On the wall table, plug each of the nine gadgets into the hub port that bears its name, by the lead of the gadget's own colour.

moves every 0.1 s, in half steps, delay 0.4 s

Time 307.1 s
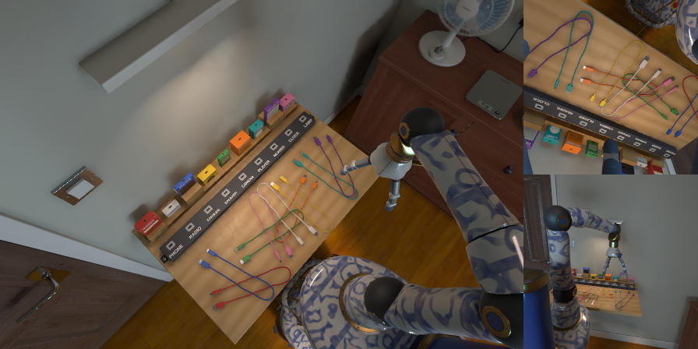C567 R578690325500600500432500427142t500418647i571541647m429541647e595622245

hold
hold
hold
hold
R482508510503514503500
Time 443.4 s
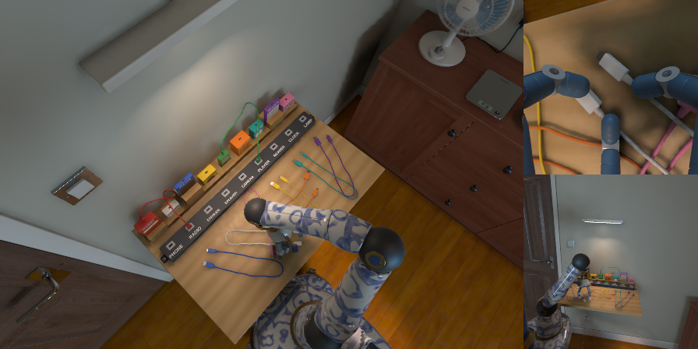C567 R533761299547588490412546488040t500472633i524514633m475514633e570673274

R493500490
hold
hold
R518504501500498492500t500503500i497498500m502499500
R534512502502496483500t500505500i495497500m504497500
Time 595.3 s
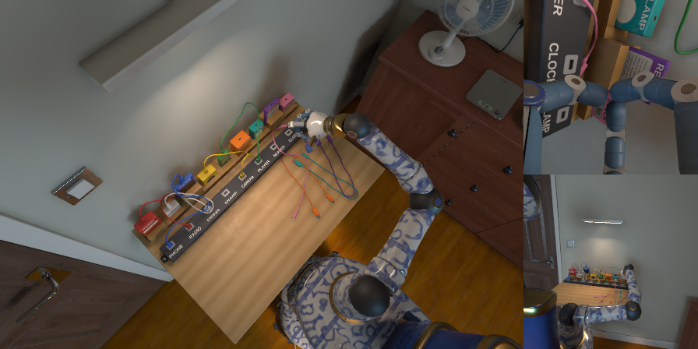C567 R536737391438568539466432565014t500483632i514504633m491511632e632731321

R546528409441492432500e422426509
R546534409442492430500t500501500e425426500
R546540411446492435500i499499500e431440500
R542548421454494442500t500501500e448470505
R535552434464496454500e462490508
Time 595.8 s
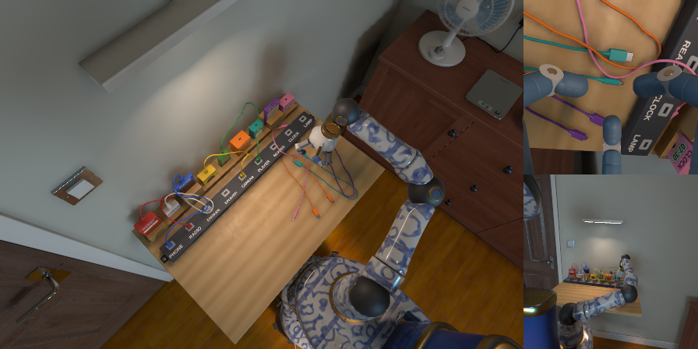C567 R551743362489599489440502580042t500471633i525515633m476515633e619707321

R523548456475496471500e478502509
R514540474487498485500
R505524491
hold
R500500500
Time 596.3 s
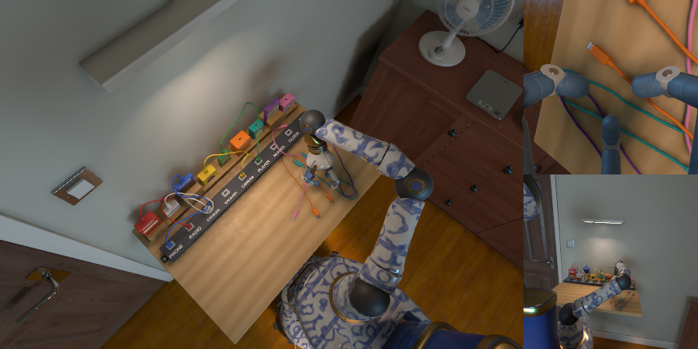C567 R562755343532584456449555567041t500472633i524514633m475515633e607699322

hold
R503500494t500503500i497498499m503498499
R511506477509502505500t500505500i495497499m505497499
R516512463514504508500i495497500
R513516469510504507500t500504500i496498500m504497500
R504518487t500503500i496498500m504497500
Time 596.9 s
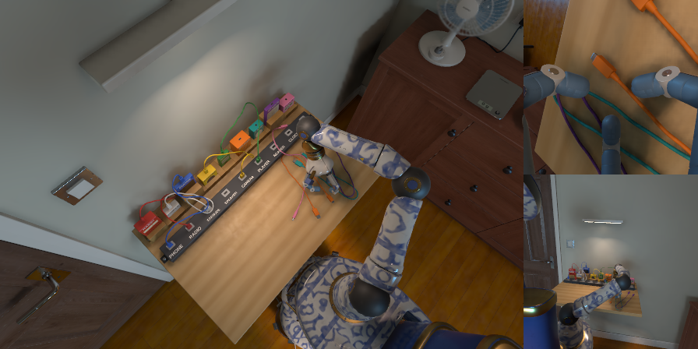C567 R563758341534582454451557566040t500472633i524514633m475515633e607700323

R500516500t500503500i496497500
R500514500t500503500i496497500m504498500
R499514501t500503500i496497500m504498500
R497514503t500504500i495498500m504498500
R499510504t500504500i495498500m504497500
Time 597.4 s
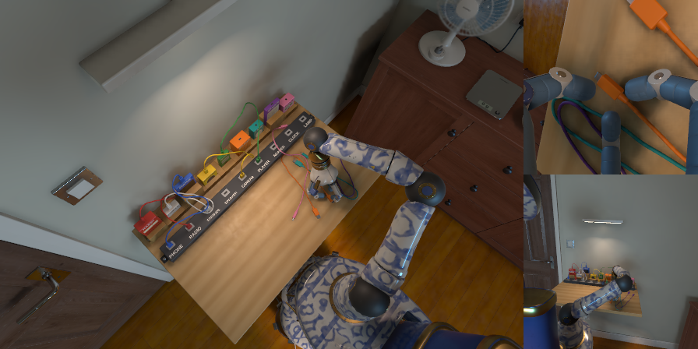C567 R565762336530586459450551570027t500478633i518511633m482511632e614698318

R499508501t500504500i495498500m504498500
R499506501t500504500i496497500m504499501
R497506500t500504500i496497500m505499500
R496506502t500505500i496497500m505500500
Rt500502500i495498500m506500500
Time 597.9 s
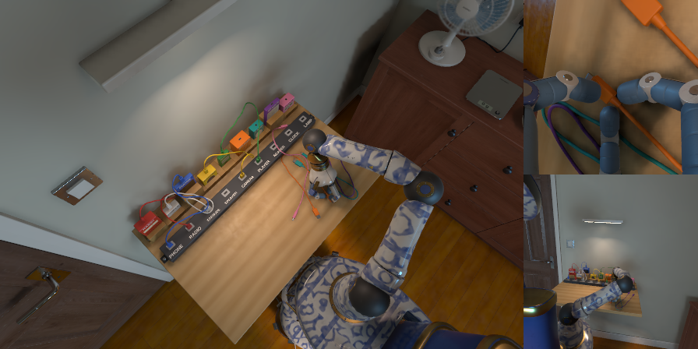C567 R565765336530586459450550570015t500483633i512507633m486506632e614700319

R497506500t500499500i495498500m506500500
Rt500501500i498499499m503502499
Rt500504498i495497495m507500496
R499504499
R499496499
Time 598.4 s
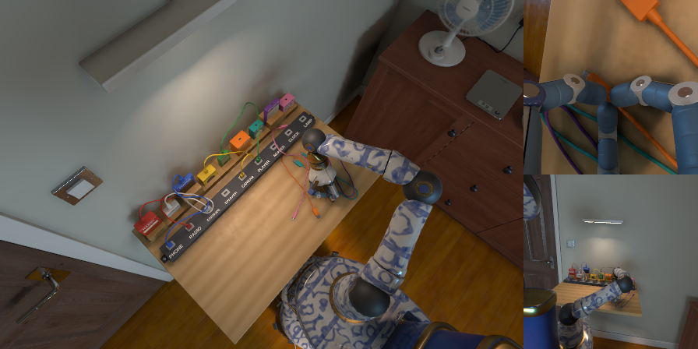C567 R564765337530586459450550570006t500487633i507504633m488503633e614700320

R499484499i494497496
R500470500t500503499i494497495m508500495
R500462500t500503499i493497495m508499495
R500456500t500503499i492496494m509498494
R500458500500500500500t500503499i491496494m510498494
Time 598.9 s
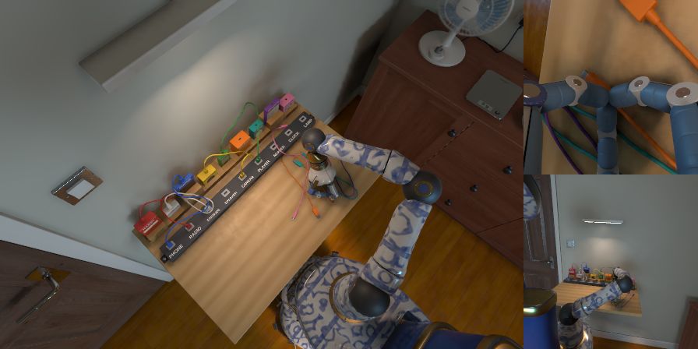C567 R564764337530586459450551570003t500490631i506503633m489503633e613699319

R500472500t500504498i490495493m511497493
Ri489495492
Rt500505497i488494491m512496492
Rm513496491
R497494500501500501500t500506496i487493489m514495490
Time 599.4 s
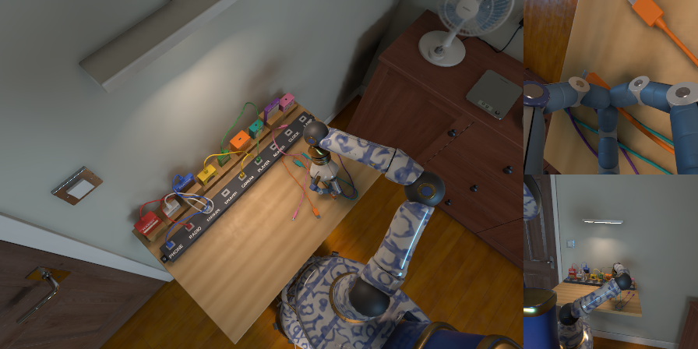C567 R564754337529587459450550570002t500491631i506503633m489503633e613695317

R487474505507500507500t500507496i486493489
R472452509517500517500i485493488m515495489
R448438519532500530500t500508495i485492487m516494488
R427436530543500542500i484491486m517494487
R414444537553500548500
R409454543556498551500t500509494i482491485m518493486
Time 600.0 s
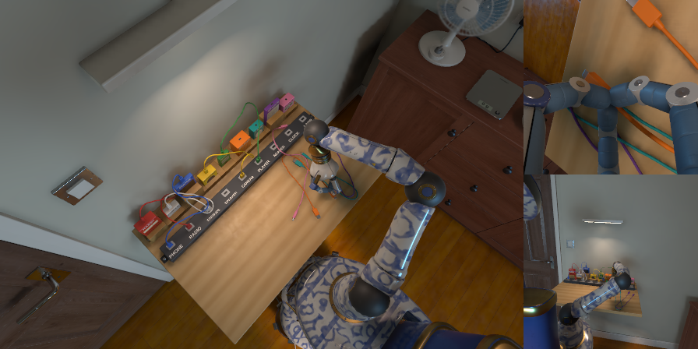C567 R562751338527589462448546572001t500492631i506503633m490503633e613692315

R409462546556496551500t500510493i482490484m518493485
R405468550555496550500i481490483m519492484
R402472553555496547500
R401476557552494544500t500511492i480489481m520492482
R401480560548492540500t500512491m521491481
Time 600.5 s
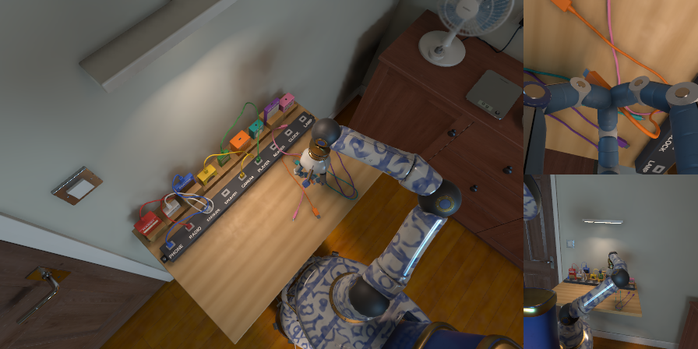C567 R543738347494600499440497580001t500492631i507503633m490503633e617687308

R399484562543492536500i479488480
R395488563539492529500i478488479m522491480
R397492564533494523500t500513490i478487478m523490479
R407500563524496518500
R421506554517496511500t500514489i477487476m524490477
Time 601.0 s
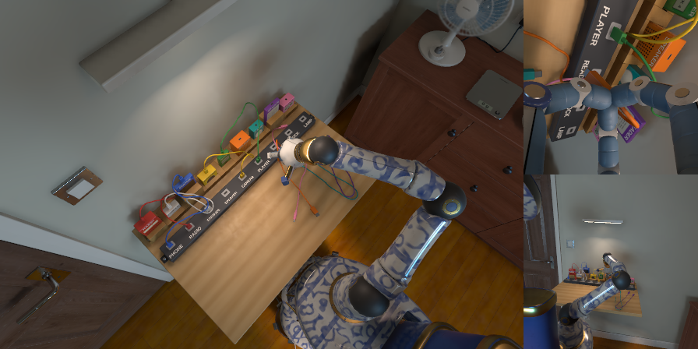C567 R514729364454578543449437559001t500493631i506503633m490502634e618689310

R441512541510498507500
R462516528t500515488i476486475m525489475
R483512514i475485474m525489474
Rt500516487i475485473m526489473
R500502500i474485472
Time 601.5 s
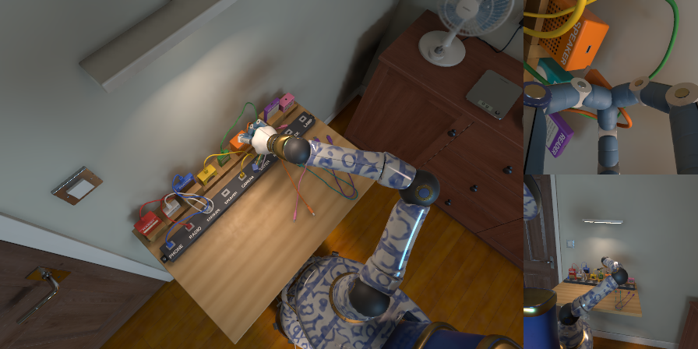C567 R492728379442560556457420542000t500493631i506504634m490502634e605691317

Ri474485471m527488471
R500504500503498497500t500517486i473484470
R503512494513492490500
R503520489518490484500m528488470
R503522491514492488500
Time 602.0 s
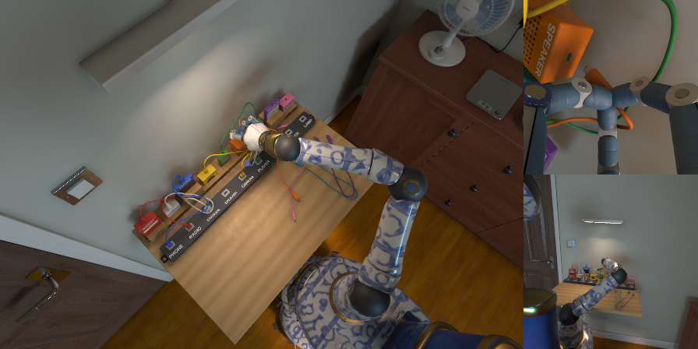C567 R487730382441558557459418540000t500493631i506504634m490502634e600692320

R499520499
R500514506
R499506507
R497502509
R499504507
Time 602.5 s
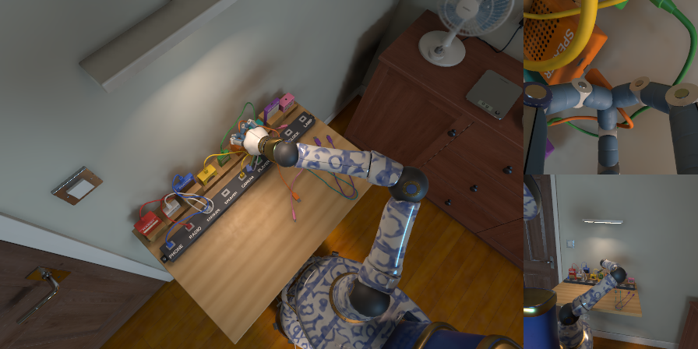C567 R487734381442557559450419529000t500493631i506504634m490502634e600691319

R499506504
R500506500
R500508497
hold
R500508500t500517485i473483469m528487469
